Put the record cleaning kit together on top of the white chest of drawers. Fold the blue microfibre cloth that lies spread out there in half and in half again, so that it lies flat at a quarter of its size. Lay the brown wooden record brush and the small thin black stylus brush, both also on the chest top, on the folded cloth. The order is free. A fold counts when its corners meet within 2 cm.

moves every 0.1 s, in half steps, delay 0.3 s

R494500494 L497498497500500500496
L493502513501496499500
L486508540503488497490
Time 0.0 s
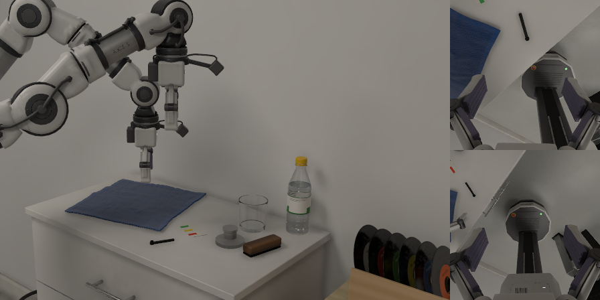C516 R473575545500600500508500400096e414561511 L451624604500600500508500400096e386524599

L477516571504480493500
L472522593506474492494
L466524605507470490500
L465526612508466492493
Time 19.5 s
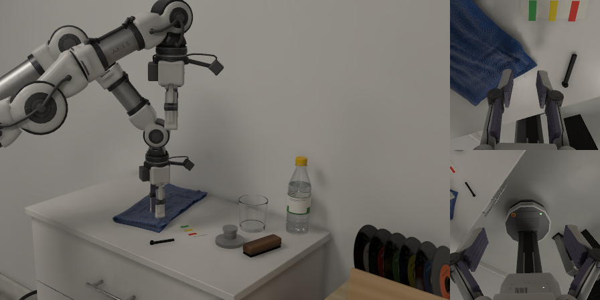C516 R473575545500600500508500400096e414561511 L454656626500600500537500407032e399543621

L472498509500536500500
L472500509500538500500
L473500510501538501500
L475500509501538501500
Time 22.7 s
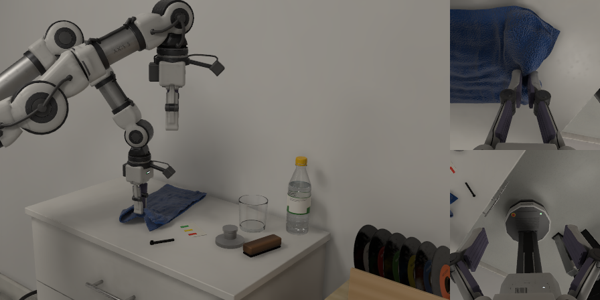C516 R473575545500600500508500400096e414560511 L442654637500600501461501408007e389540636

L500424503499500501500
L499454501
hold
hold
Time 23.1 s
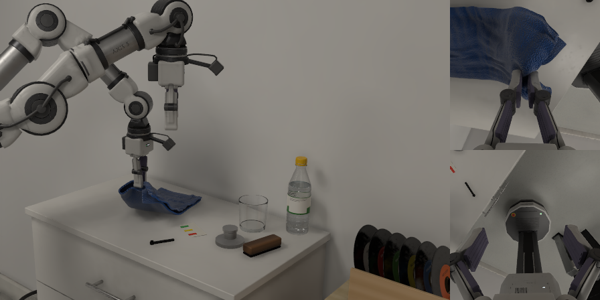C516 R473575545500600500508500400096e414561511 L442638638500600501461501408007e382533635

hold
hold
hold
hold
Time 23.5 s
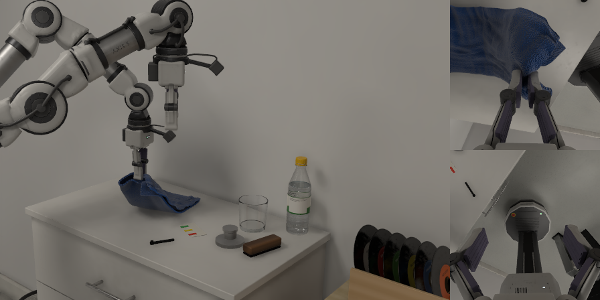C516 R473575545500600500508500400096e414560511 L442634638499600500461500408007e379531635

L507496521
L520496548
L530496575
L534498588500502500500
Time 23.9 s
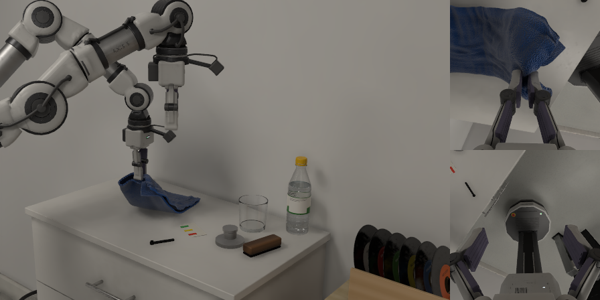C516 R473575545500600500508500400096e414560511 L442634638499600500461500408007e379531635

L537502593
L537510590501502499500
L534530582
L531550576503502500500
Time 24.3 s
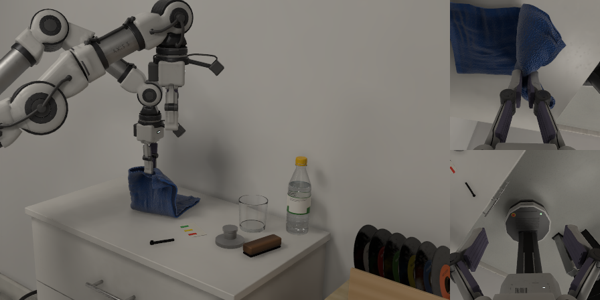C516 R473575545500600500508500400096e414561511 L448634653499600499461499408007e381537642

L527568566
L525578559501502499500
L520582551503502497500
L517580545
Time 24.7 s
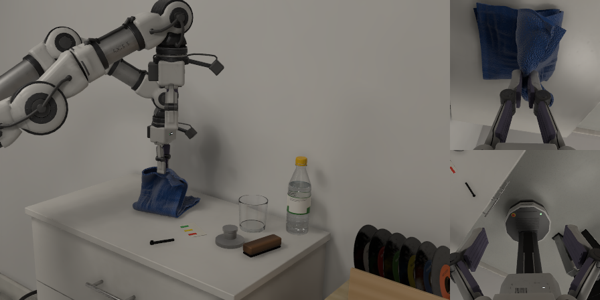C516 R473575545500600500508500400096e414561511 L455641670499600499460499409007e387548648

L513564535
L509548525
L504526513
hold
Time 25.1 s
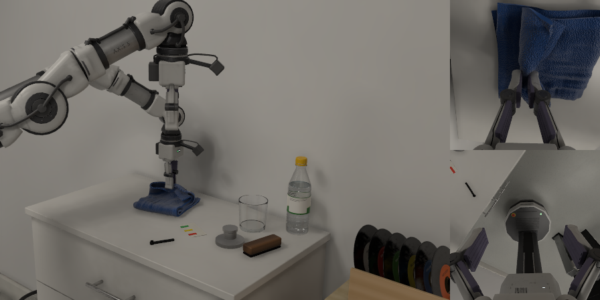C516 R473575545500600500508500400096e414560511 L460657680499600500459499409007e395563650

hold
hold
hold
hold
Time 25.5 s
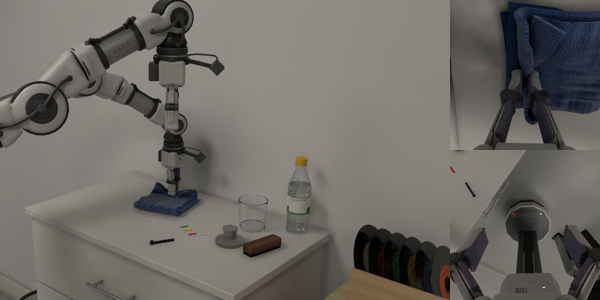C516 R473575545500600500508500400096e414561511 L461662683500600500459500409007e398570651

L503496508500500500525
L508492520
L511486531
L514486534
L513500533
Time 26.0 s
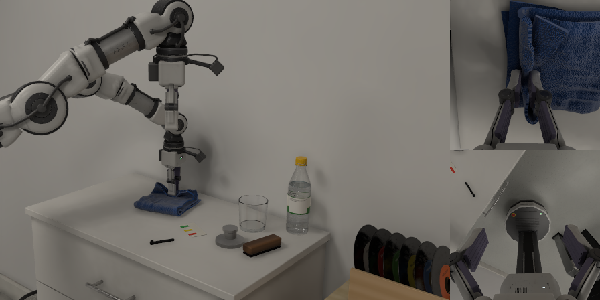C516 R473575545500600500508500400096e414561511 L462662684500600500459500409016e398571651

L510512527
L504494516
L500460500
L500430477500496497500
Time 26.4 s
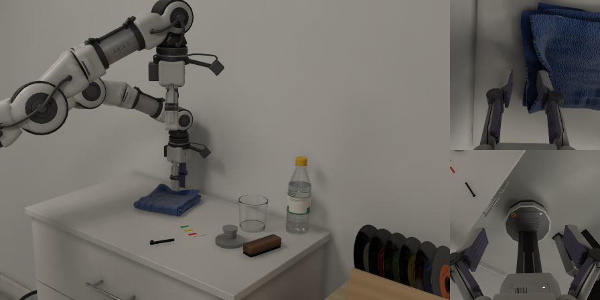C516 R473575545500600500508500400096e414561511 L465661691499600500459500409033e401579651

L504420453500490494507
L516438425500482492500
L525464401499474487506
L532482385497470486500
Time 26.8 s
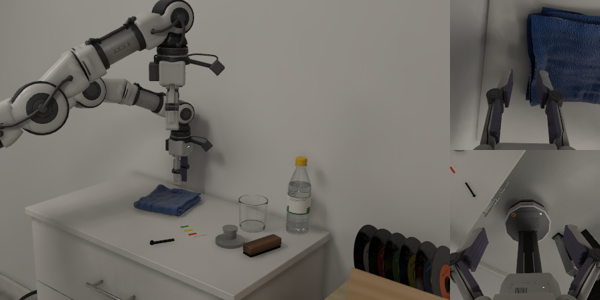C516 R473575545500600500508500400096e414561511 L466654690501600500460500408033e401578651

L534484384496468484505
L532484383496468484500
L532484383496468484505
L534484384496470484500
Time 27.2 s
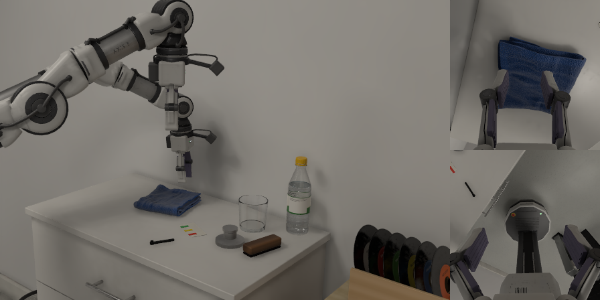C516 R473575545500600500508500400096e414560511 L473646668510599500479502402050e399559642

L537486384496470484500
L541492385497470483500
L548496390499472482500
L554500392501474482500
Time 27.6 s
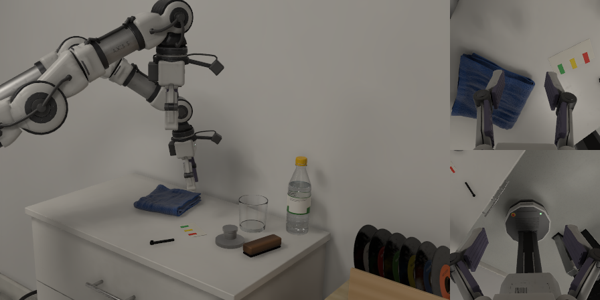C516 R473575545500600500508500400096e414560511 L479644646520598502501502400055e401550630

L558504394503476480500
L561504394506476480500
L561506394506476480500
L561506394504476479500
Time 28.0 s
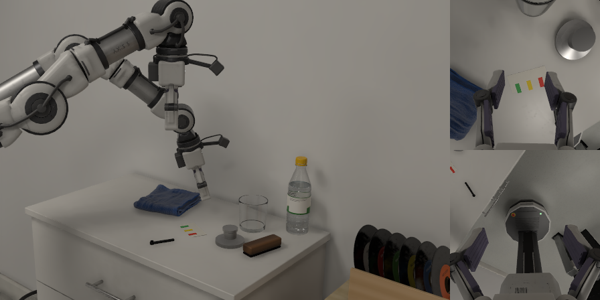C516 R473575545500600500508500400096e414560511 L488644628529595507517502402055e405549617

L561506397504478479500
L561508397504476479500
L565512404506476480500
L573524435504482484500
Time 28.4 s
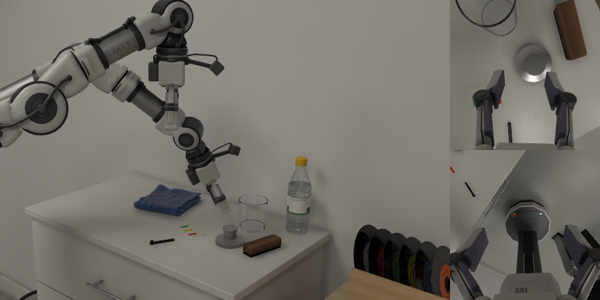C516 R473575545500600500508500400096e413560511 L500645608540590516534502406055e410553598

L579538472501490490500
L568544503500496494500
L550538518
L524520516
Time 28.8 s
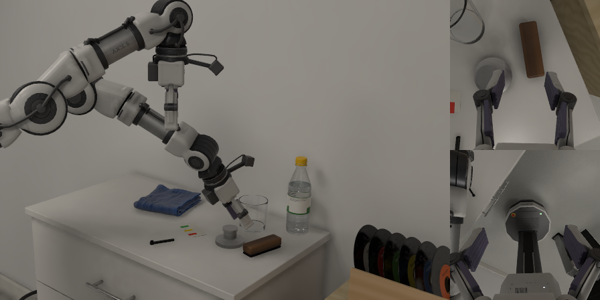C516 R473575544500600500508500400096e414560511 L514648592546585526547501412055e416565583

hold
L497498500
hold
L496500499
